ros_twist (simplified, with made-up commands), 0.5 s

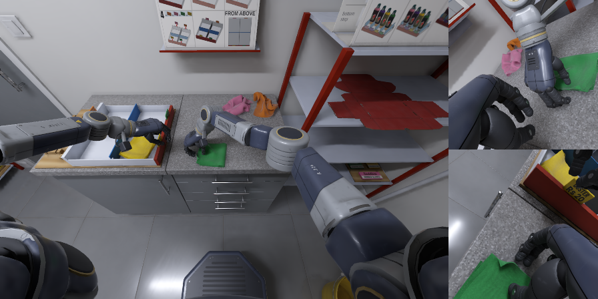R 568 125 17, -1 -16 -99, 5 98 -16, 31, tips 14 22 124, 23 68 125, 6 68 125, -10 41 64, -21 39 59. L 554 247 121, 16 -19 -97, -62 74 -24, 9, tips 15 -35 124, 24 -59 125, 6 -59 126, -10 -40 66, -22 -39 59. Base. Head 0 52. Camera 110 2 636, 61 0 -79, 0 -100 0

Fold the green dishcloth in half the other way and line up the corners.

right_twist: {linear: {x: 0.000, y: 0.000, z: 0.035}, angular: {x: 0.03, y: -0.01, z: 0.00}}
right_gripper: {position: 0.031}
right_thumb: {thumb_x: 0.000, thumb_y: 0.009, thumb_z: 0.000}
right_index: {index_x: 0.000, index_y: -0.001, index_z: 0.002}
right_middle: {middle_x: 0.000, middle_y: 0.000, middle_z: 0.000}
right_ring: {ring_x: 0.000, ring_y: -0.002, ring_z: 0.003}
right_little: {little_x: 0.000, little_y: 0.000, little_z: 0.000}
left_twist: {linear: {x: 0.000, y: 0.000, z: 0.000}, angular: {x: 0.00, y: 0.00, z: 0.00}}
left_gripper: {position: 0.010}
left_thumb: {thumb_x: 0.000, thumb_y: 0.000, thumb_z: 0.000}
left_index: {index_x: 0.000, index_y: 0.000, index_z: 0.000}
left_middle: {middle_x: 0.000, middle_y: 0.000, middle_z: 0.000}
left_ring: {ring_x: 0.000, ring_y: 0.000, ring_z: 0.000}
left_little: {little_x: 0.000, little_y: 0.000, little_z: 0.000}
cmd_vel: {linear: {x: 0.000, y: 0.000}, angular: {z: 0.000}}
head: {pan: 0.00, tilt: 0.00}
